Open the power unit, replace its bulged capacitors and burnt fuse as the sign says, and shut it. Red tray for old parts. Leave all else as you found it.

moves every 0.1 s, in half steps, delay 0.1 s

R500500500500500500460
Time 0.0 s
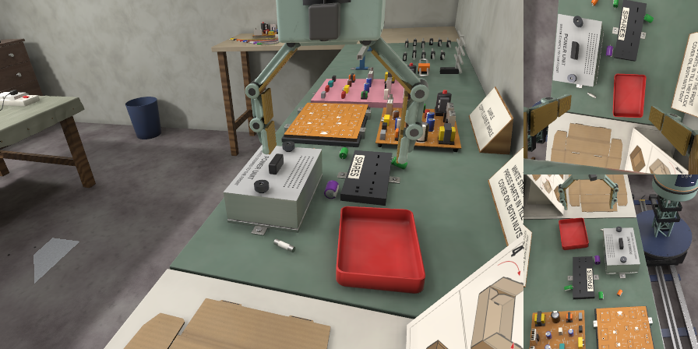C528 R527561375500600500595500469176e459383350

R496500503500498500460
R491502506500494500460
R478506516500482500460
R460512529500468500460
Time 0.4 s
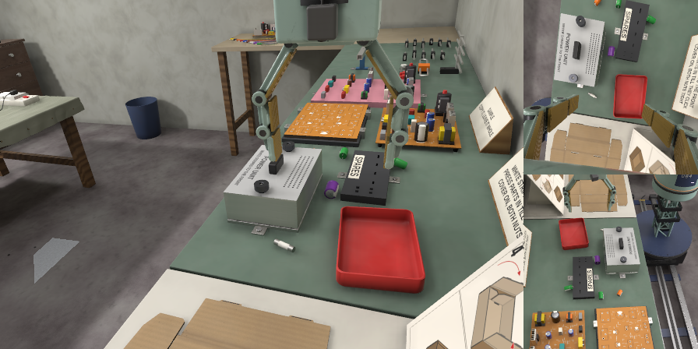C528 R526561376500600500596500472144e458383350

R442516544500456500460
R430520554500446500460
R426522557500442500460
R424524555500442502460
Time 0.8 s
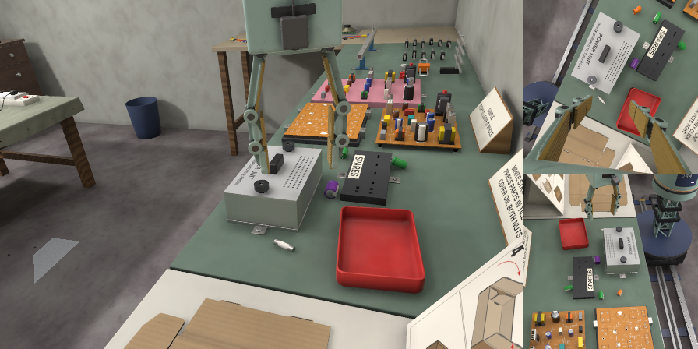C528 R513565385501600500600499506086e454382357

R433522550500450502460
R448524539500460502500
R466524526503472504500
R484526513503486504500
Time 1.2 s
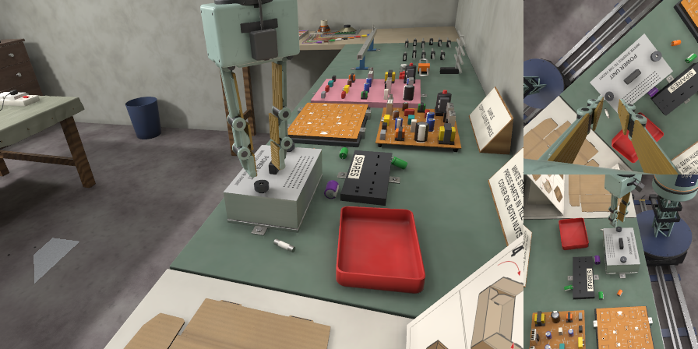C528 R501570395501600499592499539039e450382366

R494520503
R498514500
hold
R500504500
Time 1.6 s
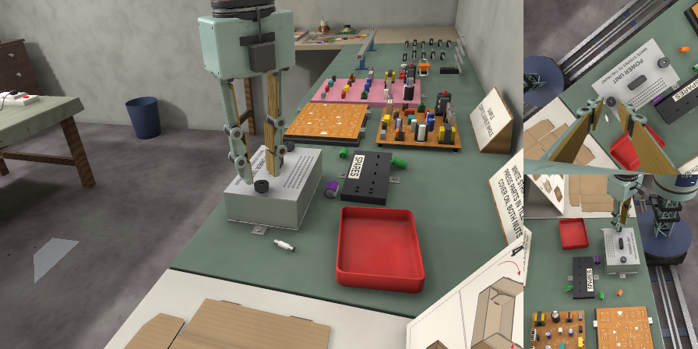C528 R499573396500600500590500543039e452384368

hold
hold
hold
R500502500500500500497
R500506500
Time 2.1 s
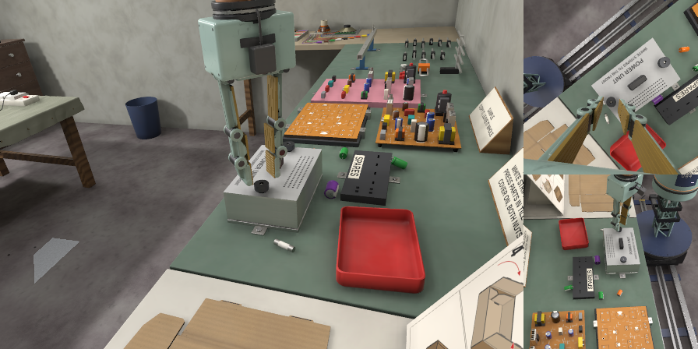C528 R499574396500600500591500542039e452385368

R500510502
R500516502
R502520502
R502520500
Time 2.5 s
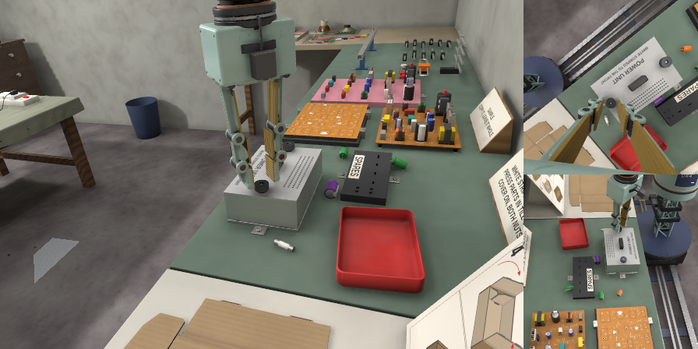C528 R499576396500600500591500542036e453386369

R500516500
R500510500
hold
hold
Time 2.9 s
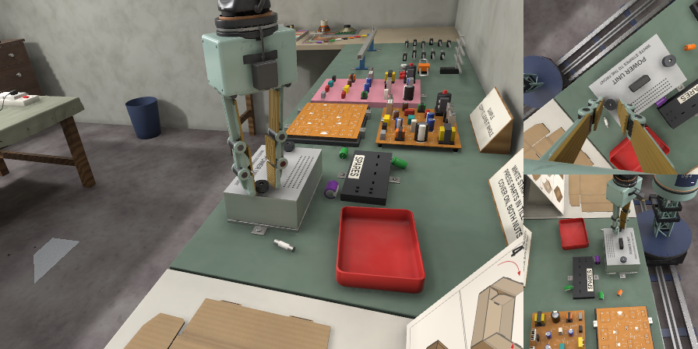C528 R500579396500600500591500542036e455388370

R500500500500500500479
hold
hold
hold
hold
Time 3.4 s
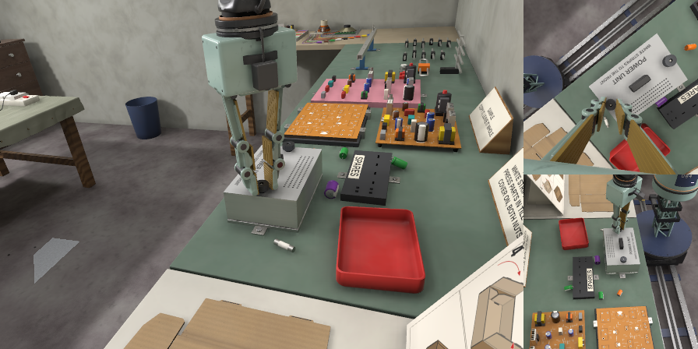C528 R499579396500600500591500542025e455389370

hold
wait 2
R500500500500474498500
R500500500500448498500
R500500502500436500500
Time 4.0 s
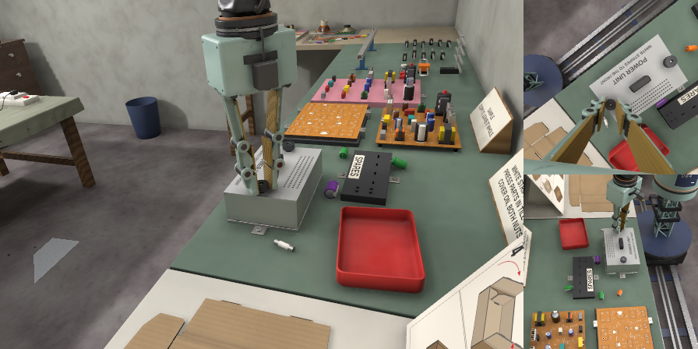C528 R499579396500600500588500548024e455389371

R500500500502436500500
R500500500502436500500
R500500500500440500510
R500500500500462500505
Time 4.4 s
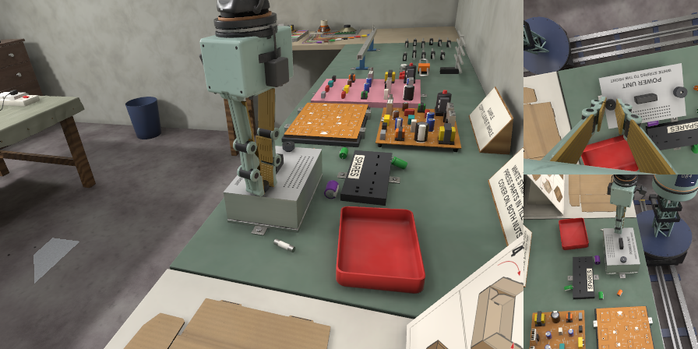C528 R499579396500600500557500583024e455388370

hold
hold
R498500502
R483500509
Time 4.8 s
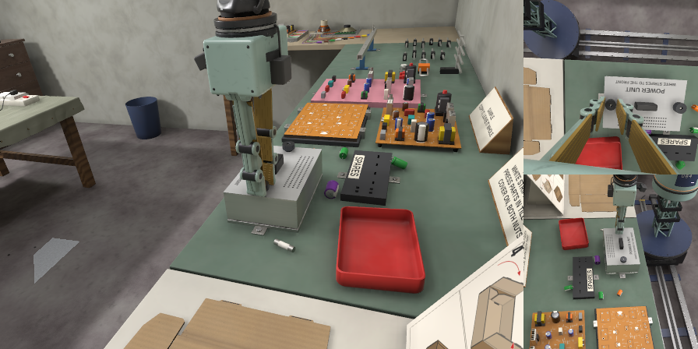C528 R499579396500600500542500591030e455388370

R470500515
R476500516
R497500509
R520500497
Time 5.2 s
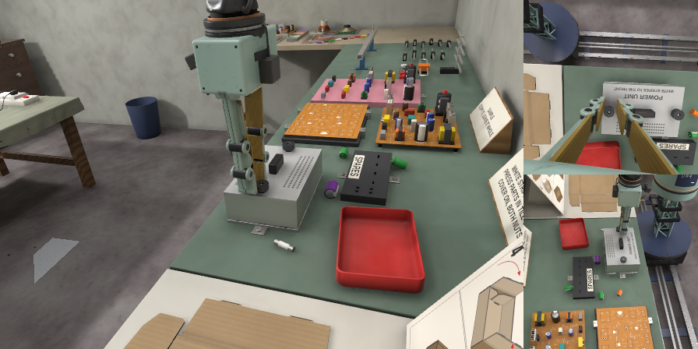C528 R495579399500600500542500591030e453388373

R537500488
R546500484
R544500483
R526500484
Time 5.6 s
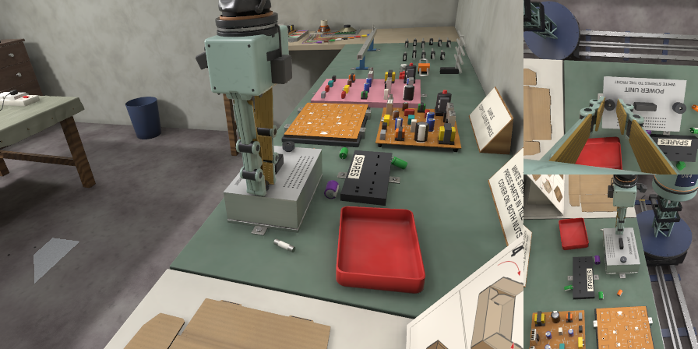C528 R501579396499600500542501591031e456389370

R508500485
R481500497
R465500510
R456500517
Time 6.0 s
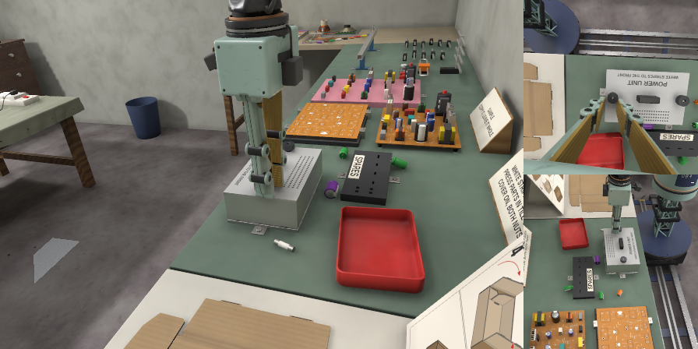C528 R503579394500600501542499591030e457389368

R458500517
R475500518
R496500515
R523500504
